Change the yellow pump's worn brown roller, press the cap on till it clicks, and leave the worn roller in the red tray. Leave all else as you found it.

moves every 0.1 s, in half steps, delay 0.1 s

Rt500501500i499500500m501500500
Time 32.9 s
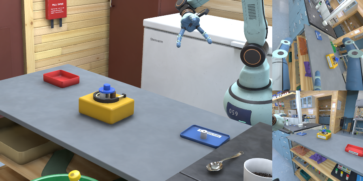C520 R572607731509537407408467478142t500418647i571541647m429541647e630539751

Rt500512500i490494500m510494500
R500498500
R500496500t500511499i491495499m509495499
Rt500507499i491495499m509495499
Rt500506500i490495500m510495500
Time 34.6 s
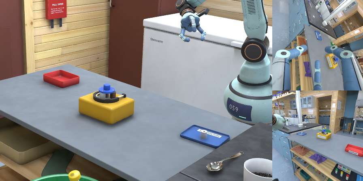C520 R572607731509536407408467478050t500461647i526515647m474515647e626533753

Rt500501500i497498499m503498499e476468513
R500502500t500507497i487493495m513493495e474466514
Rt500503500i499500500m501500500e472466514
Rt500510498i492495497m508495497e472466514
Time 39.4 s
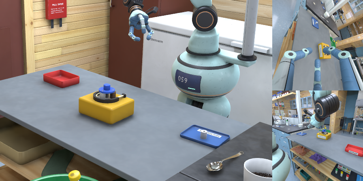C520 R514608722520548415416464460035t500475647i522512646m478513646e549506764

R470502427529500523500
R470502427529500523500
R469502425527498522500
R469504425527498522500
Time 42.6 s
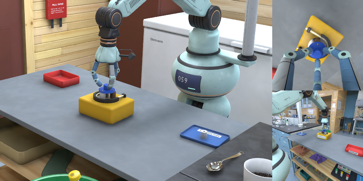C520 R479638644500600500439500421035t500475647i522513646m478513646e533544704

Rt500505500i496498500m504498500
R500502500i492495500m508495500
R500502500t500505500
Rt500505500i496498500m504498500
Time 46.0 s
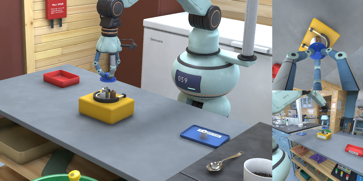C520 R481628646500600500439500421019t500482646i515509645m485508646e535539706

R554502569
R563504580
R564512584
R557534575
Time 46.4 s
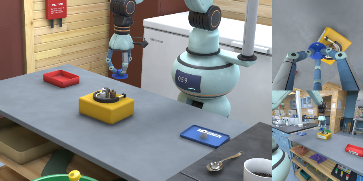C520 R493629661500600499439499421019t500482646i515508645m485509646e543525716

R545560561502500500500
R529586539
R513600518
R505596507
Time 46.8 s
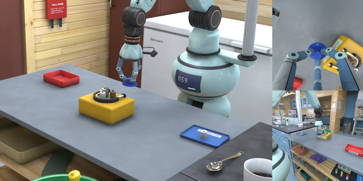C520 R502644673499600500439499421019t500482646i515508645m485509646e546520719

R502584500
R500562500
R500542500
R500524500
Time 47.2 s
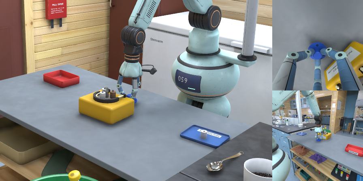C520 R502661673500600500439500421019t500482646i515508645m485509646e540530713

R500516500
R500508500
R500504500t500514493i482490489m518489489
Rt500505498i494496497m506496497
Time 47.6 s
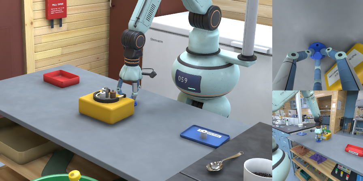C520 R502663673499600500439499421020t500481646i516508645m485509646e538532711

Rt500499500i501500500m499500500
Rt500497500i503502500m497502500
Rt500495500i504503500m496503500
Rt500493500i506504500m494504500
Rt500495501i505503501
Ri503502501m496502501
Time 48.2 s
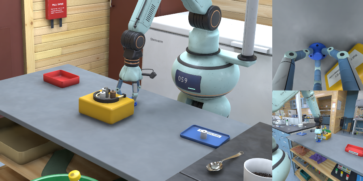C520 R502664673499600500439500421030t500476646i520511646m481512646e538532711

hold
hold
hold
R500478500
R500454500t500501500
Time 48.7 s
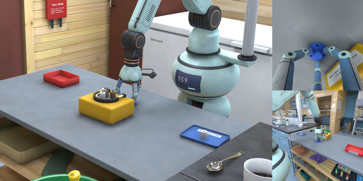C520 R502664673499600500439500421037t500474647i523513647m477514647e538532711

R500426498500498500500t500504498i495497498m505497498
R499408496500494500500t500502500i498499500m502498500
R490404482500482500500t500504499i495497498m505497498
R484416471500472500500t500507497i491495496m509495496
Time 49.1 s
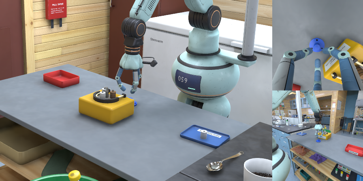C520 R502649673499600500441499419031t500476646i520511646m479512646e543524717

R481440465502466498500t500501500i498499500m502499500
R478458460502462498500t500497501i503502502m497502502
R478474460500462500500
R479482463500462500500
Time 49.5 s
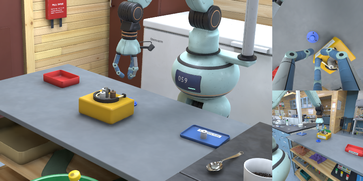C520 R498634665500600500463500407024t500478645i517510645m483510645e545522718

R479488463500462500500
R479492463500462502500
R479496463500462502500
R479496463500464500500
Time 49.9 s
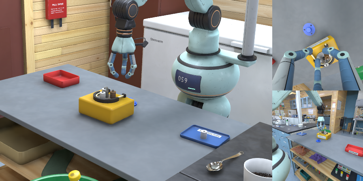C520 R493631657500600500492500400031t500476646i520512646m479512647e543526714

R478496460500462500500
R480496461500462500500
R481498463500464500500
R483502467500468502500
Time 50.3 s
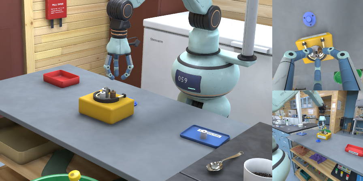C520 R488630648500600500521500402032t500476646i520512646m479512647e540533709

R485512478500478502500
R492520487500488500500
R497516495498494500500
hold
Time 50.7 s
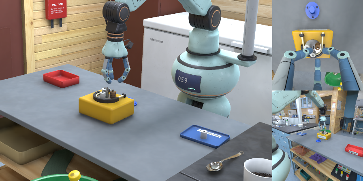C520 R485633643500600501538501407032t500476646i520512646m479512647e537539705

R500500500
hold
hold
hold
R500510502
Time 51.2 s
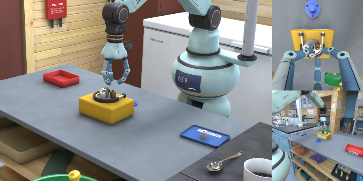C520 R485633643500600500539500408032t500476646i520512646m479512647e537539705

R500522502
R500526500502500500500
R500526500
R500530500
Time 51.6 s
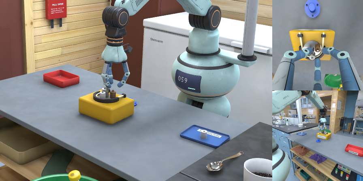C520 R485637643500600500539500408032t500476646i520512646m479512647e537541704

R500532500
R500526500
R500516500
R500508500
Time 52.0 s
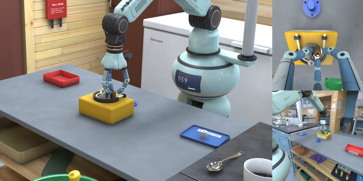C520 R485643643500600501539501408032t500476646i520512646m479512647e536543703

Rt500505500i496498500m504497500
R500502500t500510500
Ri496498500m504497500
Rt500504500i496497500m505498500
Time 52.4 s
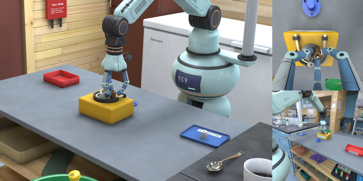C520 R485645643500600500539501408025t500480646i518511647m482510647e535544702

Rt500499500i496497500m505498500
Rt500501500i498499500m502499500
Rt500509496i492495495m508495495
Rt500516493i484491490m516491490
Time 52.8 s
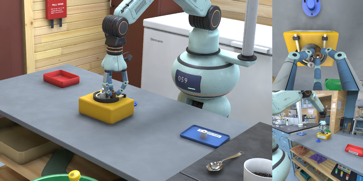C520 R485645643500600500539501408020t500482647i516509647m485509647e535544702

Rt500518491i480489487m519489487
R500498500t500516492i482490489m518490489
R500486500
R502470500
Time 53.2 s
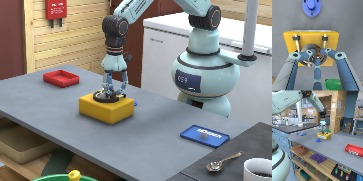C520 R485645643500600501539501408016t500485646i515508646m486508646e535544702

R502456498
R500448502
R487444516495500505500
R474446539492500513500
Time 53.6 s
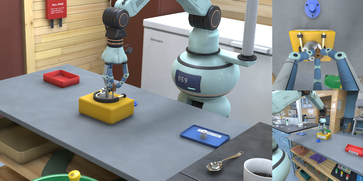C520 R485636643500600500539501408016t500485646i515508646m486508646e537540704

R460462563489500521500
R448480579484500526500
R443488586483500530500
R442488588483500530500
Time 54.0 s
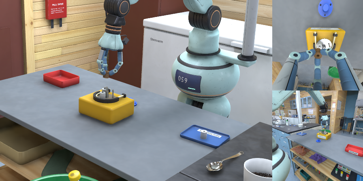C520 R477628655485599491539497408016t500485646i515508646m486508646e540527716

R444488589484500528500
R444490589486500526500
R442494588489502521500
R441496586492502515500
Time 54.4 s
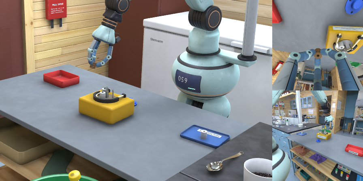C520 R464625675465591479540494408016t500485646i515508646m486508646e542517729

R441498586
R440500588502500498500
R439504586507500491500
R437508586513500484500
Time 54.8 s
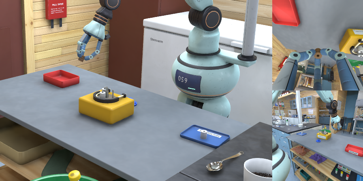C520 R451624693460589476540493409016t500485646i515508646m486508646e538516737

R439510586515500478500
R439512584516500474500
R439512584518502472500
R439516582518502472500
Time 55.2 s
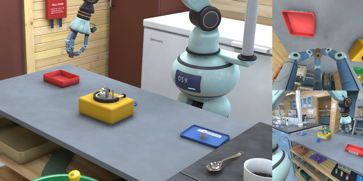C520 R437627713475596485539496408016t500485646i515508646m486508646e526524742

R442532576516500472500
R449552569516500476500
R464570549511500483500
R480578527505500491500
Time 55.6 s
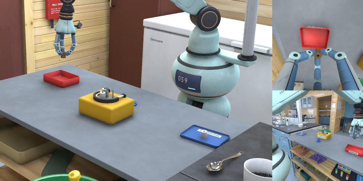C520 R425634730496600497538499408016t500485646i515508646m486508646e509543746

R490564511
R498544502502500500500
R500520500
hold
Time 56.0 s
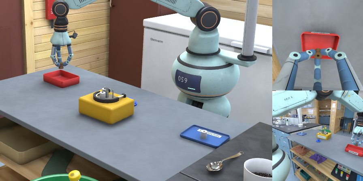C520 R423647734501600500538500408016t500485646i515508646m486508646e503554747

R500500500
hold
Ri483489489m517490490
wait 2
R506514499502500502500
R512530498
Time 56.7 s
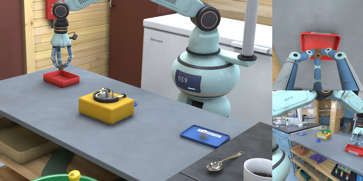C520 R423648734500600500538500408016t500485646i515508646m486508646e503554747

R510538498502500502500
R504542501
R500540500
R500532500
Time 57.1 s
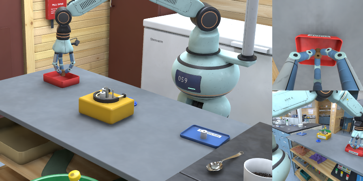C520 R425656734499600502538502408016t500485646i515508646m486508646e502556746

R500524500
R500516500
hold
R500504500t500512494i487491492m513492493
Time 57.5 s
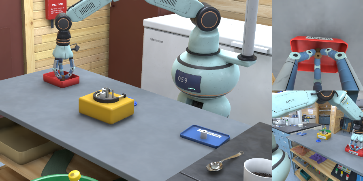C520 R425662734499600502538502408016t500485646i515508646m486508646e501559745

Rt500504498i495497498m505497498
Rt500499500i501501500m499501500
R500502500t500497500i503502500m497502500
Rt500495500i504502500m496502500
Rt500488500i510506500m491506500
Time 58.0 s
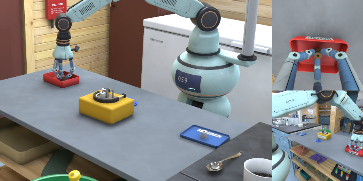C520 R425662734499600502538502408020t500483646i516509646m484509646e501559745

Ri507504500m493505500
Rt500493500
hold
hold
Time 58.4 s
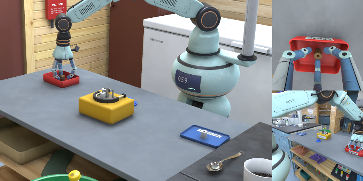C520 R425662734499600502538502408039t500472647i524514646m476514646e501559745

hold
hold
R500490500
R500478500
R500460500
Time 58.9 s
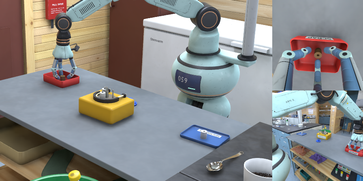C520 R425661733499600502538502408040t500472646i524514646m476514646e501558745

R502444498t500504500i497498500m503498500
R507424495500500502500
R514408488497500504500
R530408472495500507500t500505498i495497498m506497498
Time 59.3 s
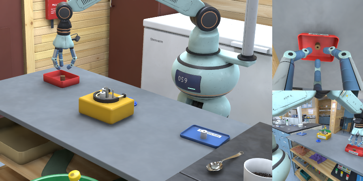C520 R426647733497600501538502408034t500475646i522512646m478513646e504551746

R547424456493500509500t500501500i499500500m501499500
R561446442492500513500t500504499i496498499m504497499
R570466436490500515500t500507498i492496497m508495497
R577478431487500516500t500498501i501501501m499501501
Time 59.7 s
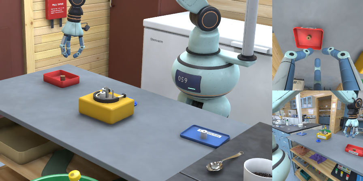C520 R436632722488599495538500408027t500478646i519511645m481511645e517533744

R577486429487500518500
R577488431489500517500
R577490429490500515500
R577492429488498512500
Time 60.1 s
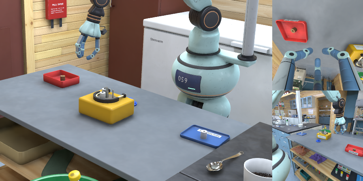C520 R453629706475596487538498408030t500476647i520512646m480512646e533519740

R577492429488498510500
R575494430491500507500
R578496427491500503500
R576498426492498499500
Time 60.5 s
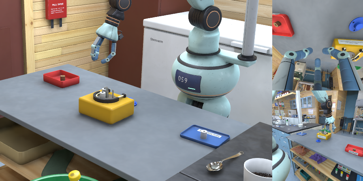C520 R470627691467592480539494408031t500476647i520512646m480512646e545512737

R576498426492498497500
R575498428493498495500
R577500429493498493500
R578500427493498493500
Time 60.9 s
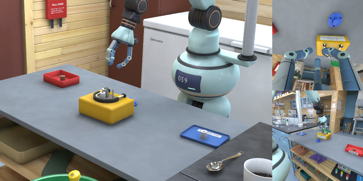C520 R487627675469592475540488409031t500476647i520512646m480512646e552510733

R575500428493496493500
R575500428493496493500
R577502429493498491500
R578502427495498491500
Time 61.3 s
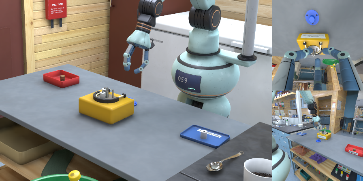C520 R504627659474592470540482410031t500476647i520512646m480512646e558510728

R576502426495498493500
R578502427497498491500
R577502429501498492500
R575506428503498490500
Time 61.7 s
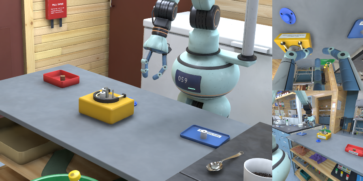C520 R521627643479593469540479411031t500476647i520512646m480512646e562512722

R576508426505498491500
R576508426510498489500
R578508427514500490500
R575510428516500490500
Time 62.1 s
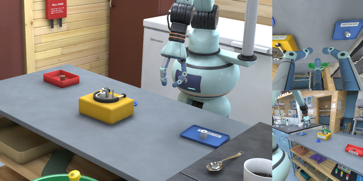C520 R537629627486596475539482410031t500476647i520512646m480512646e566517711

R573512428518498489500
R574512426520498489500
R576516426518500489500
R573528432516500490500
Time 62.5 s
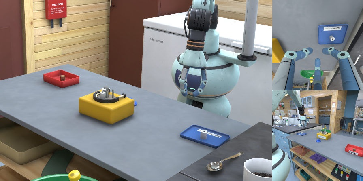C520 R554631611493599489539492408031t500476647i520512646m480512646e571529696

R564542437516500490500
R545562454511500494500
R526574472505500497500
R512562488500500498500
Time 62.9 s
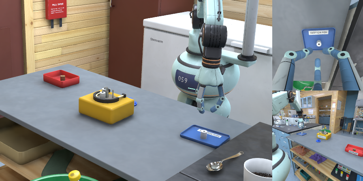C520 R566642599499600500538500408031t500476647i520512646m480512646e575549682

R503544496
R500520500
hold
R500500500500500500500
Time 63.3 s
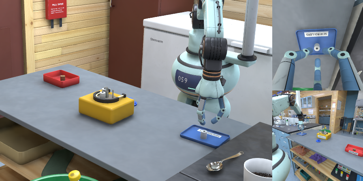C520 R567650598500600500538500408031t500476647i520512646m480512646e576556679

hold
hold
hold
R498512500
R496524499
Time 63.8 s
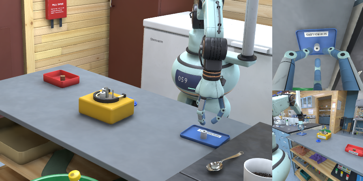C520 R567650598500600500538500407031t500476647i520512646m480512646e576556679

R494528499
R496528499
R498528500
R498528500
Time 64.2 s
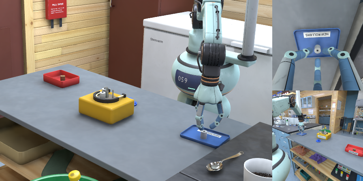C520 R566656598500600500538500408031t500476647i520512646m480512646e575559677

R500522500
R500514500
R500508502
R500504500t500505500i496497500m504498500
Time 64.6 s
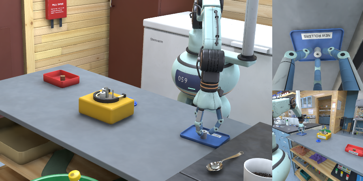C520 R566661598500600500538500408031t500476647i520512646m480512646e575562676

R500502500i492495500
R500504500t500506500i495497500m504497500
Rt500505500i496498500m504497500
R500500500t500505500i497498500m504497500
